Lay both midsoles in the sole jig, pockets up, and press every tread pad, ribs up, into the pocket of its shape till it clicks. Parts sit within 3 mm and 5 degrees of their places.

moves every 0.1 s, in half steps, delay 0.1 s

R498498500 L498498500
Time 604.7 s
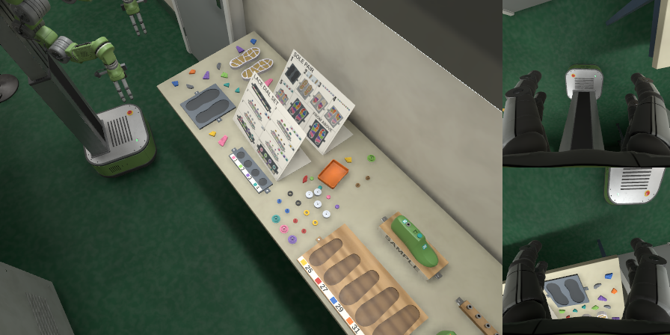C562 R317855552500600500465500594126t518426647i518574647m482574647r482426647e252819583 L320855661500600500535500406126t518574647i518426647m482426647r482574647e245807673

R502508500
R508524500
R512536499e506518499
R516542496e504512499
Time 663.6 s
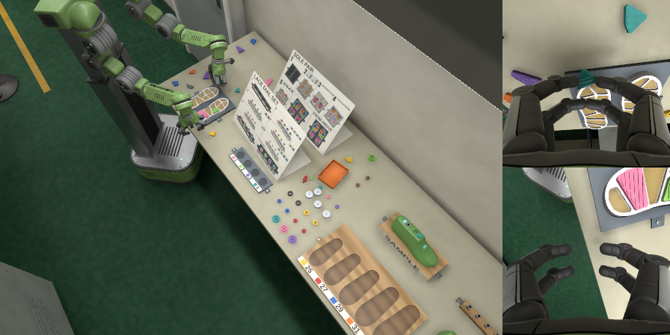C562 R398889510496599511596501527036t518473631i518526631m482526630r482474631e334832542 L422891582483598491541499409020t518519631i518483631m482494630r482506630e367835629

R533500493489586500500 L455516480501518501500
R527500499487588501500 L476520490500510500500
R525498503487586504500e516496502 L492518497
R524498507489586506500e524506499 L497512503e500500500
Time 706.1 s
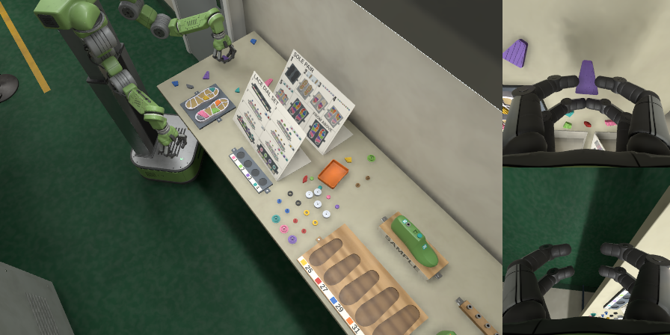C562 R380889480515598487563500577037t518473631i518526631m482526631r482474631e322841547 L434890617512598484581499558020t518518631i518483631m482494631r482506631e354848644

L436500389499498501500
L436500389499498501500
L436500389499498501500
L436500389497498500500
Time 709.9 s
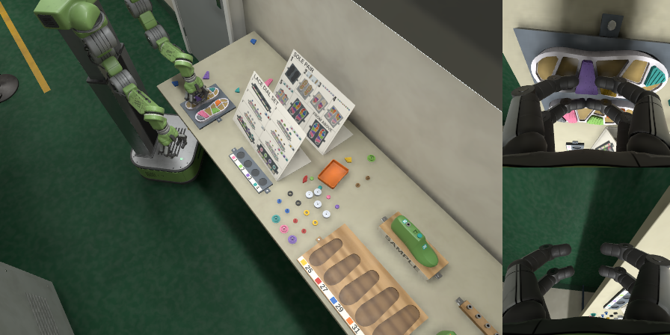C562 R380889480515598487563500577037t518473631i518526631m482526631r482474631e322841547 L401898559512598485578500562021t518519631i518482631m482493631r482507631e349851630

Lt500506500i500493500m500488500r500512500
Lt500506500i500493500m500485500r500515500
Lt500503500i500496500
Lt500499500i500500499
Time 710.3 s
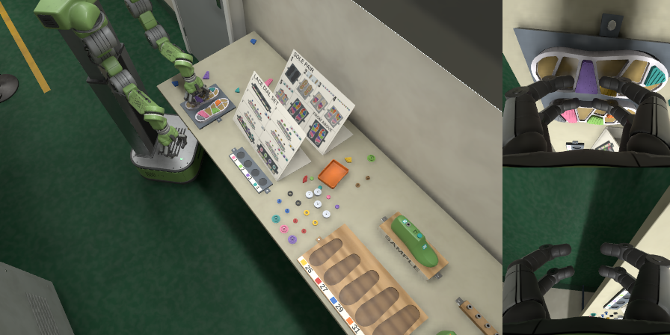C562 R380889480515598487563500577037t518473631i518526631m482526631r482474631e322841547 L401898559512598485578500562033t518525631i518476631m482481631r482519631e349851630

hold
Li500502500
Li500501500
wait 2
L499496501
L499490501
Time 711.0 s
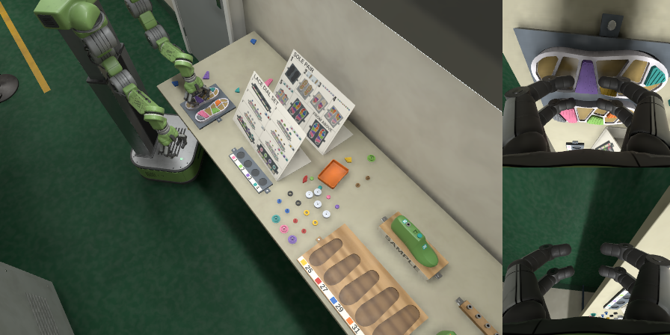C562 R380889480515598487563500577037t518473631i518526631m482526631r482474631e322841547 L401898559512598485578500562030t518523631i518477631m482477631r482523631e349851630

L497486503
L497490503
hold
hold
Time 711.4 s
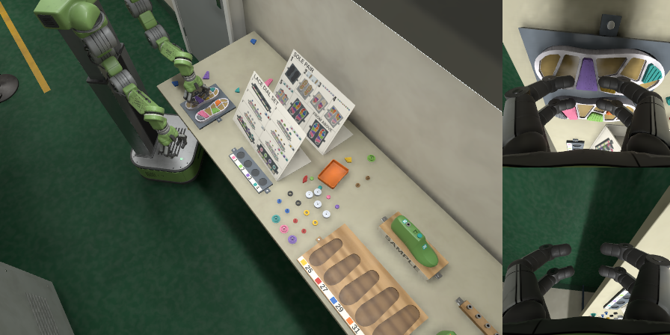C562 R380889480515598487563500577037t518473631i518526631m482526631r482474631e322841547 L401896559512598485578500562030t518523631i518477631m482477631r482523631e349851630

L506500497t500497500i500503500m500503500r500497500
L509500492t500495500i500505500m500505500r500495500
L506500494i500505500m500505500r500495500
L501498499t500496500i500505500m500505500r500495500
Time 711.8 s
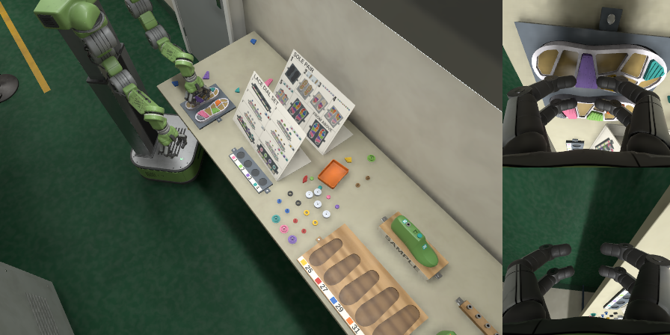C562 R380889480515598487563500577037t518473631i518526631m482526631r482474631e322841547 L402896558512598485578500562023t518519631i518480631m482480631r482519631e350851629

Li500505500m500505500r500495500
Lt500497500i500505500m500505500r500495500
L497500503t500497500i500505500m500505500r500494500
L499502501t500496500i500505500m500505500
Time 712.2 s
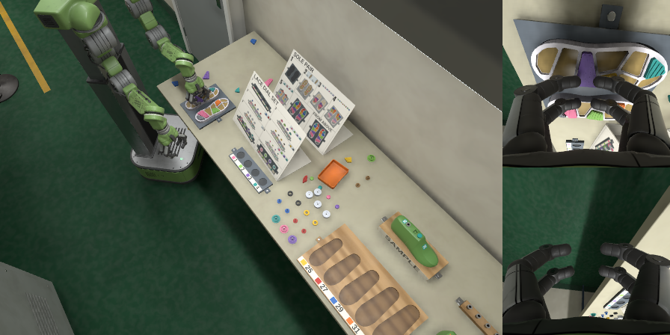C562 R380889480515598487563500577037t518473631i518526631m482526631r482474631e322841547 L402896558512598485578500562014t518516631i518486631m482486631r482514631e350851629

L499506501t500496500i500504500
L499512501t500496500
L499520504t500499499i500503499m500503499r500496499
L496530507t500499499i500504498m500504498r500495498
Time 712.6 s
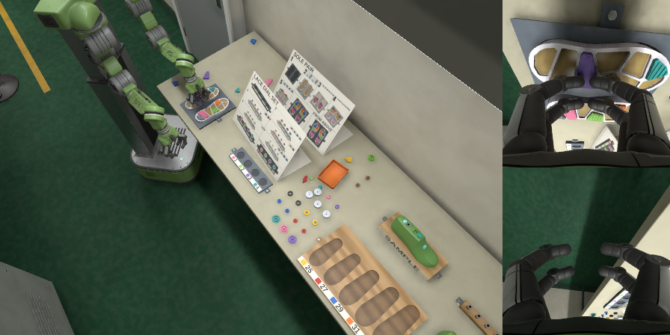C562 R380889480515598487563500577037t518473631i518526631m482526631r482474631e322841547 L403897558512598484578500562004t518510630i518490630m482490631r482510631e350851629

L494538508
L494540508500500500500
L494540508i500500503r500499499
hold
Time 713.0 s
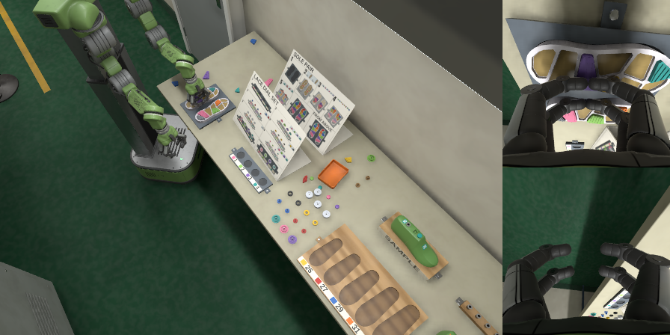C562 R380888481516598487563500577037t518473631i518526631m482526631r482474631e322841547 L402899558513598484578500562000t518510625i518494625m482493629r482507630e350851629

hold
L494528508
L496518510t500505505i500494505m500496500r500505500
L496496510t500513507i500484506m500485502r500515502
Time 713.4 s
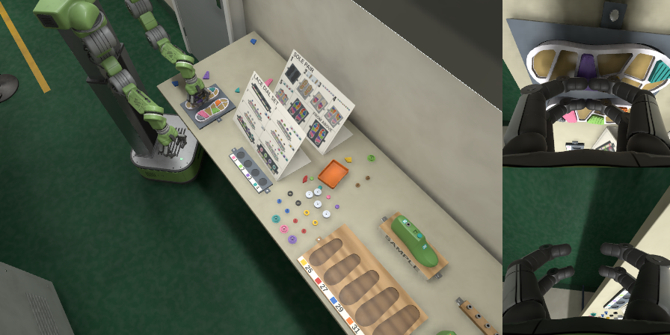C562 R380889480516598487563500577037t518473631i518526631m482526631r482474631e322841547 L402899558512598485578500562000t518510625i518494625m482493629r482507629e350851628

L493474510t500519505i500477505m500479501r500521501
L491458508496506499500t500518503i500478504m500482501r500518501
L486454511499516499500t500510500i500488501
L472470520500534500500t500503500i500496500
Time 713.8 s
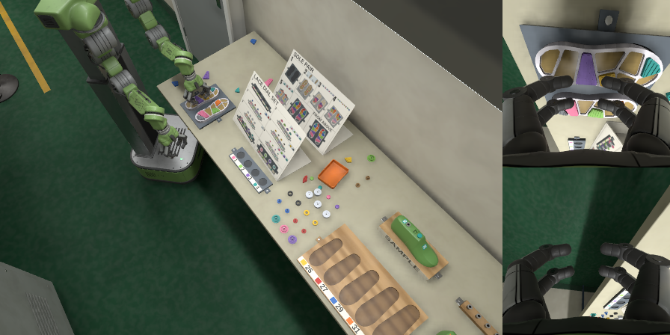C562 R380889480515598487563500577037t518473631i518526631m482526631r482474631e322841547 L401892559512598484582500558043t518530631i518471631m482472631r482528631e349850630

L460486528500552500500
L449496536500566500500
L442498543500576500500
L437500547500580500500
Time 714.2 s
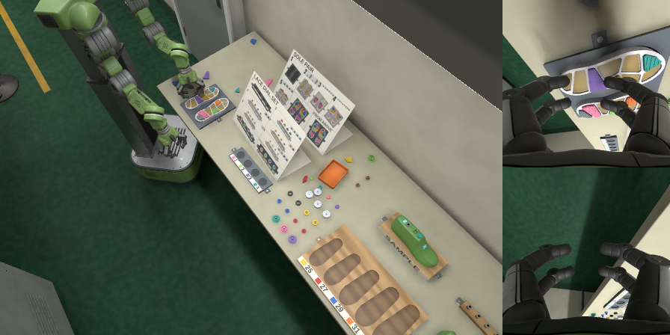C562 R380889480515598487563500577037t518473631i518526631m482526631r482474631e322841547 L392890565505598480597500522044t518530631i518470631m482470631r482530631e346850635

L436500549500582500500
L436500552500584500500
L437500553501582501500
L437500556501582501500
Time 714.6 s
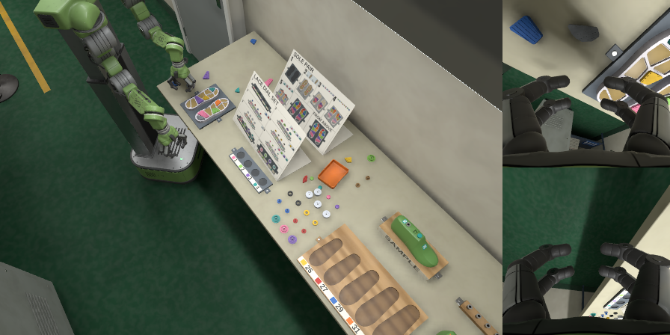C562 R380889480515598487563500577037t518473631i518526631m482526631r482474631e322841547 L378890576493598481593499462044t518530631i518470631m482470631r482530631e338849646

L439502557501582501500
L441504557500580500500
L447506555500576500500
L456514549501566501500
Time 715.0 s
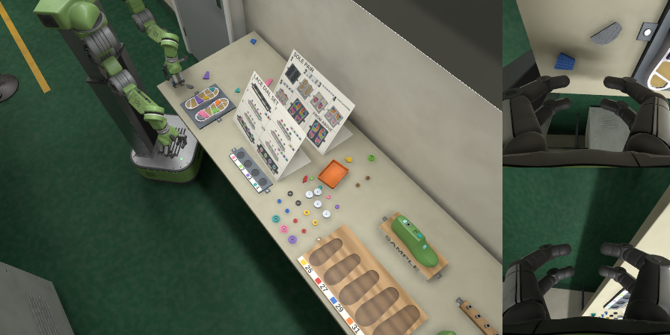C562 R380889480515598487563500577037t518473631i518526631m482526631r482474631e322841547 L365890588484598489555499417044t518530631i518470631m482470631r482530631e331845655

L467522538501550501500
L480526522500532500500
L490526513500516500500
L497520506
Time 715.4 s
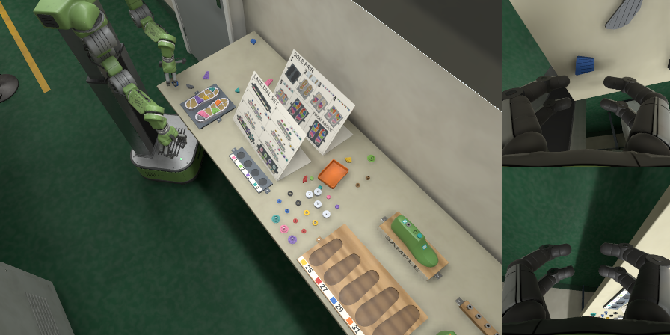C562 R380888480515598487563500577037t518473631i518526631m482526631r482474631e322841547 L359895595481598495525500403044t518530631i518470631m482470631r482530631e327843661

L499512501
L500506500
hold
hold
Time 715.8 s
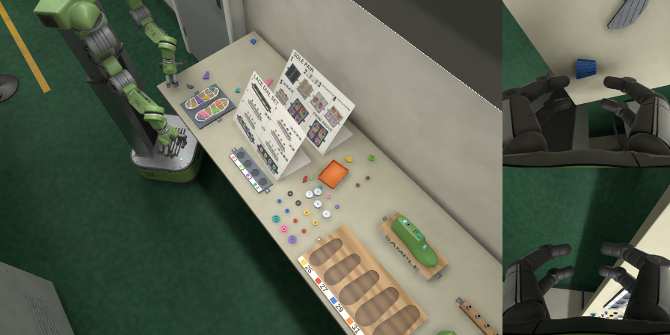C562 R380889480515598487563500577037t518473631i518526631m482526631r482474631e322841547 L359897595481598495525500403044t518530631i518470631m482470631r482530631e327843661

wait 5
L500512500t500494500i500505500m500505500r500495500
L501524501500502500500
L501528501t500495500i500505500m500505500r500495500
L500524503i500505500m500505500r500495500
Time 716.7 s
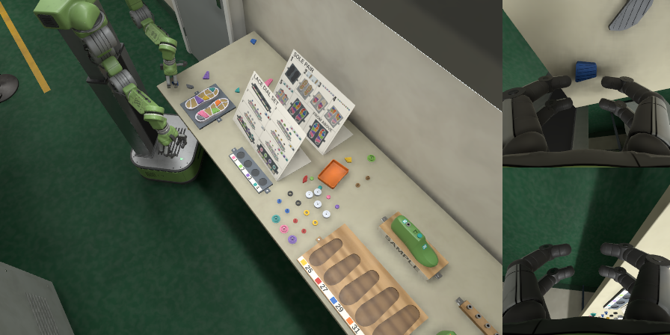C562 R380888480515598487563500577037t518473631i518526631m482526631r482474631e322841547 L359900595480598495524500403036t518525631i518474631m482473631r482526631e327844661

L500516503t500498500i500505500m500505500r500495500
L500508503i500505500m500505500r500495500
Lt500497500i500505500m500505500r500495500
Lt500497500i500502500m500505500r500495500
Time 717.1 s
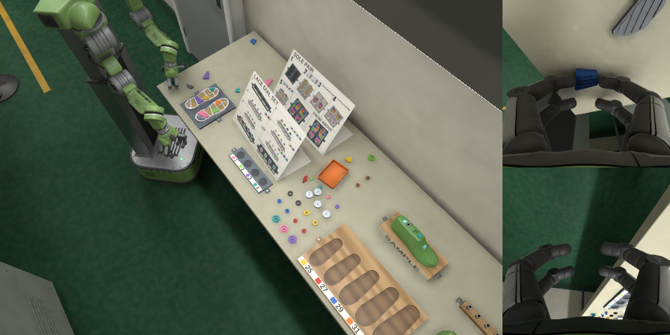C562 R380888480515598487563500577037t518473631i518526631m482526631r482474631e322841547 L359904596480598495524500403027t518523631i518480631m482480631r482520631e327846661

Lt500501500i500499500m500505500r500495500
L499502501m500505500r500495500
Lm500505500r500495500
Lm500505500r500495500
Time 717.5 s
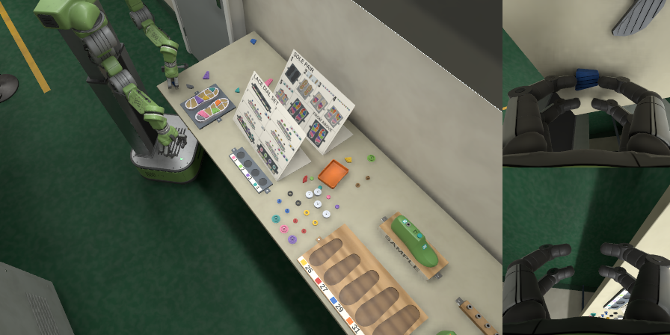C562 R380889480515598487563500577037t518473631i518526631m482526631r482474631e322841547 L359904596481598495524500403028t518523631i518479631m482485631r482515631e327846661

Lm500505500r500495500
Lm500505500r500495500
Lm500505500r500495500
Lt500498500m500503500r500497500
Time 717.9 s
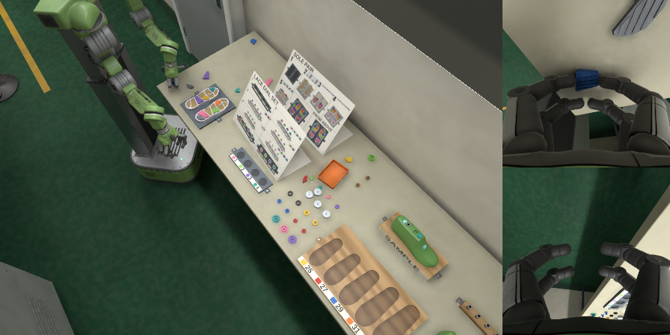C562 R380889480515598487563500577037t518473631i518526631m482526631r482474631e322841547 L359904596481598495524500403028t518523631i518479631m482491631r482509631e327846661

Lt500494499i500504499m500503498r500497498
Lt500493498i500505498m500503497r500497497
Li500506498r500496497
Lm500503498
